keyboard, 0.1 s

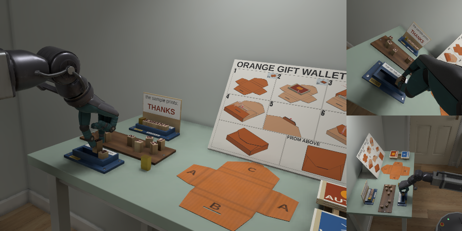R -180 280 660, 0 100 0, 53 0 85, 0, tips 15 35 121, 15 64 122, 7 33 70, -8 29 64, -17 31 56. Base. Camera 343, 2 29 96, 100 -6 0

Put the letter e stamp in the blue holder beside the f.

> a1 f1 s1
